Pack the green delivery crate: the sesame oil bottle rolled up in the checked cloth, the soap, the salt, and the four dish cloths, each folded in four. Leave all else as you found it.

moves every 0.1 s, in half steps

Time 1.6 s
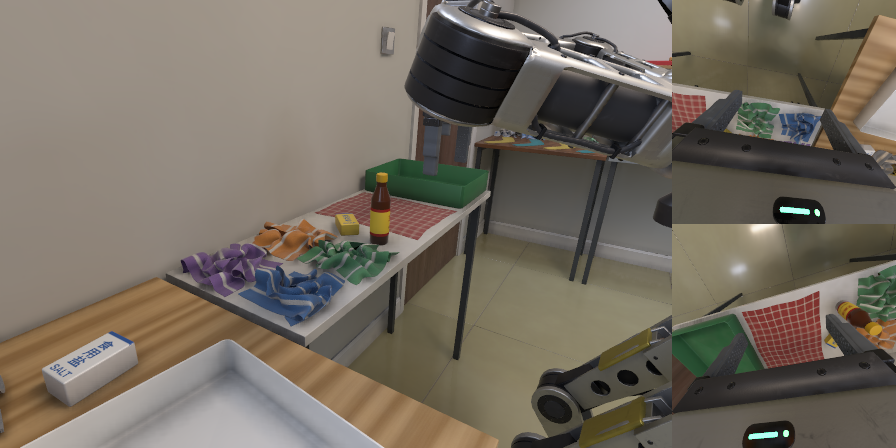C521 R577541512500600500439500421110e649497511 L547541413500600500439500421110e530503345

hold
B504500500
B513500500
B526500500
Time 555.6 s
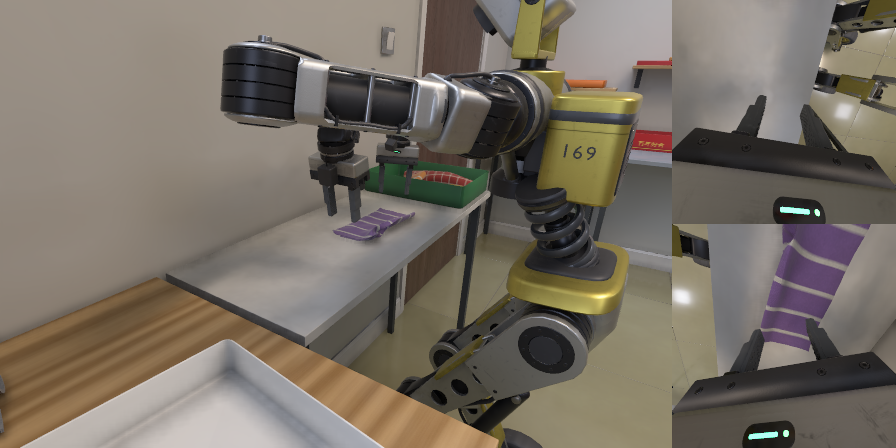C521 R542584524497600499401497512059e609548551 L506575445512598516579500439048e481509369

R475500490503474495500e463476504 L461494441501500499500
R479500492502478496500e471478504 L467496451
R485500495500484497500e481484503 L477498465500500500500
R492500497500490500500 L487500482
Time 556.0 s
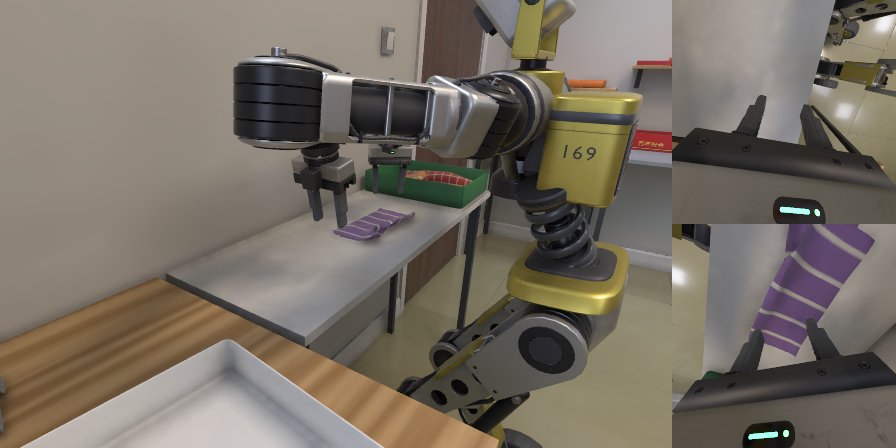C521 R538585522500600500400500498059e602544552 L500574436512598516579500439048e487512356

R497500500
hold
hold
R500500500500508500500
R499500499500516500500
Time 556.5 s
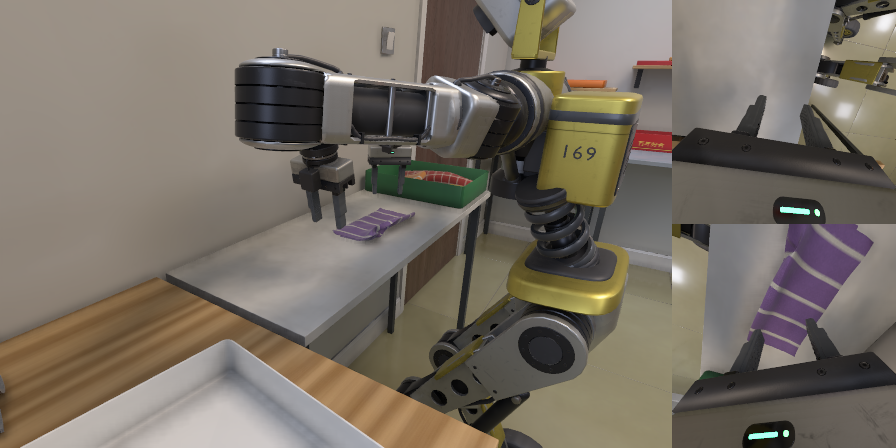C521 R538584522500600500400500498059e602544552 L499574435512598516579500439048e488513355

R497502500500524500500e499492501
R497504500500530500500e498484504
R497504500500534500500
R496504498500534500500
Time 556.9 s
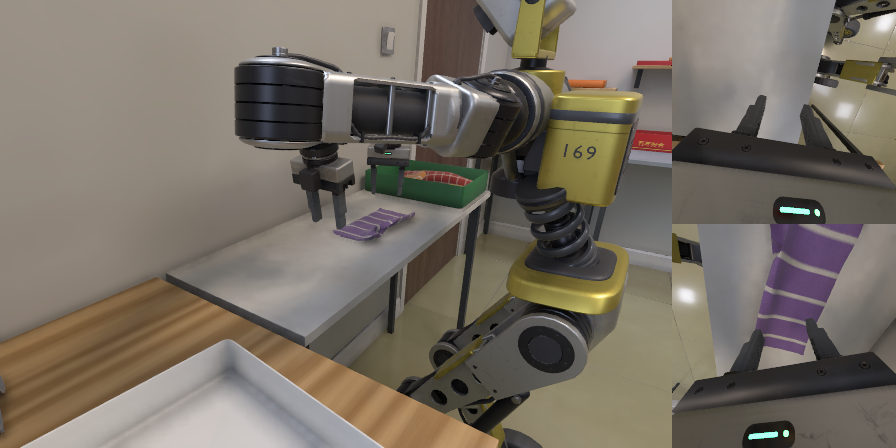C521 R537585522500600500402500519059e602542552 L499574435512598516579500439048e488512355

R496502498500532500500
R496502498500532500500
R496504498500532500500
R496506498500532500500
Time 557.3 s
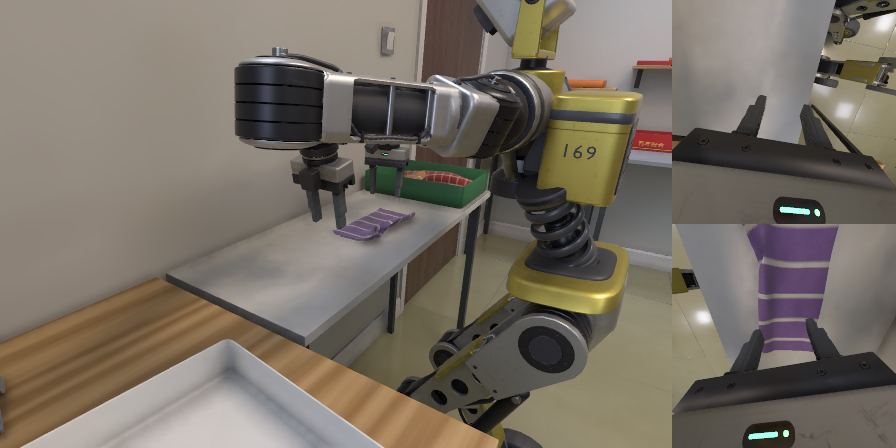C521 R536586522500600500409500542059e601543552 L499574435512598516579500439048e488512355

R497506497500532500500
R497504497499532501500
R496504498499530501500
R497504500500530500500
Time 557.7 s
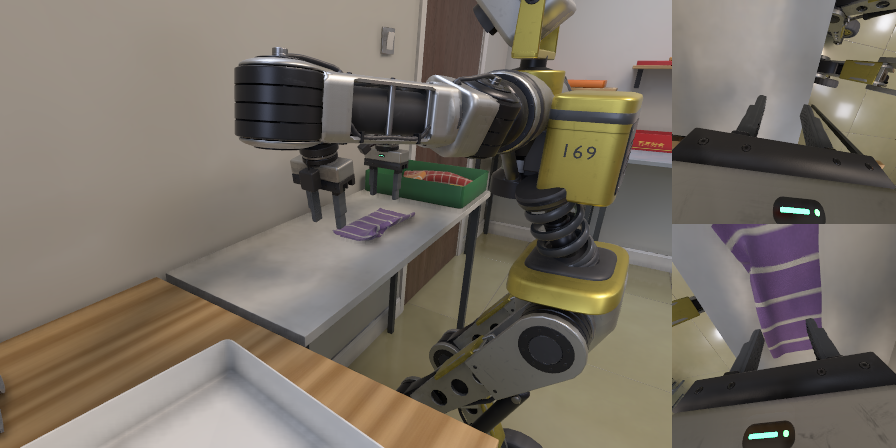C521 R535587521499600500422500562059e600545551 L499574435512598516579500439048e488512355

R496506498500530500500
R496506498500530500500
R496506498500528500500
R497506500500528500500
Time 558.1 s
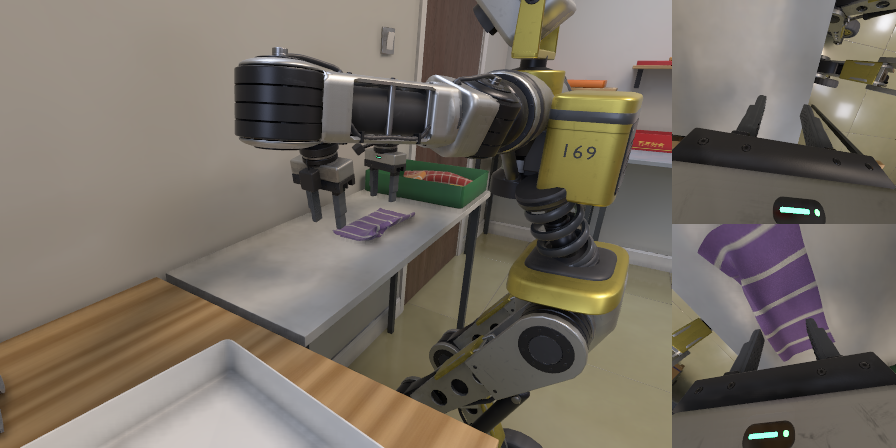C521 R535588521500600500435500576059e600546550 L499574435512598516579500439048e488512355

R496506498500528500500
R496506498500528500500
R496506498500528500500
R497506497500528500500
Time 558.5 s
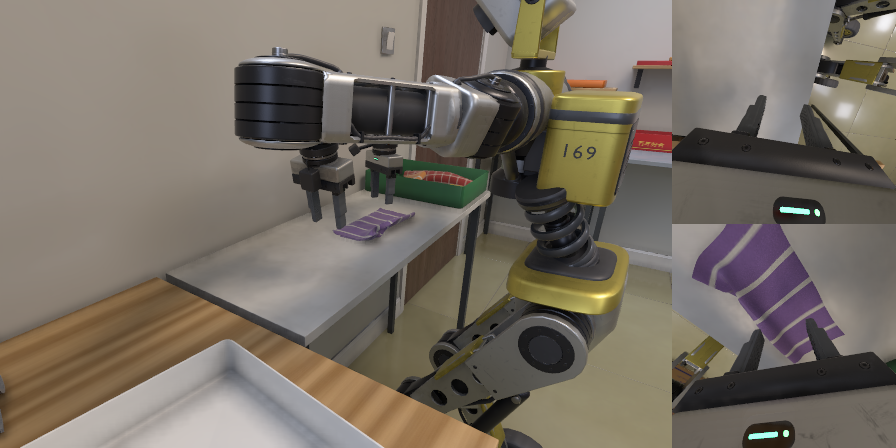C521 R534589521500600500455500589059e599547549 L499574435512598516579500439048e488512355

R497506497500530500500
R496506498500534500500
R496506498500536500500
R496508498500536500500
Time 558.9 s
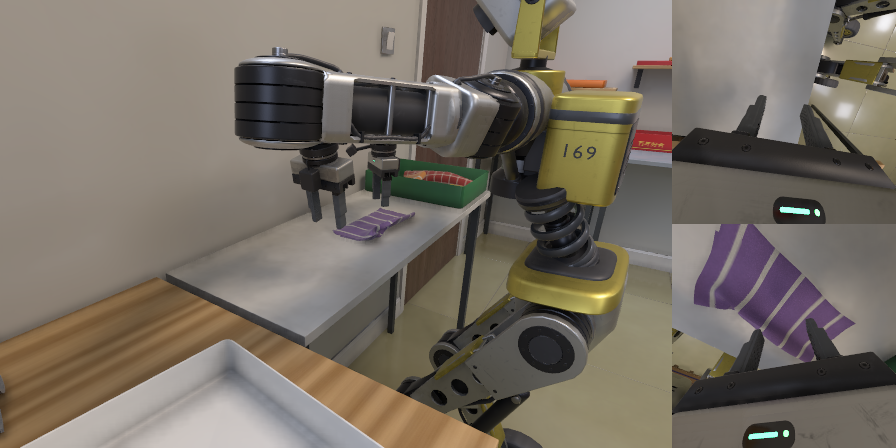C521 R533591520500600500478500598059e598549549 L499574435512598516579500439048e488512355

R495508497500536500500
R495508497500538500500
R496508498500538500500
R496508498500538500500
